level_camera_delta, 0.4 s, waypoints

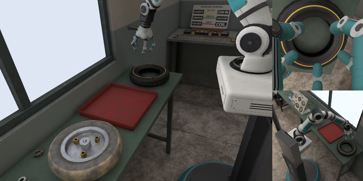R 15 382 1160, -17 95 25, 89 4 46, 71, tips 0 -43 147, 41 -13 147, 26 35 147, -26 35 147, -41 -13 147. Base. Camera 611, -3 51 86, 100 6 0

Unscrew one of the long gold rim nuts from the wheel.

R523561518499500499487t500505499i494502499m496495499r504495499l506501499 B500500500
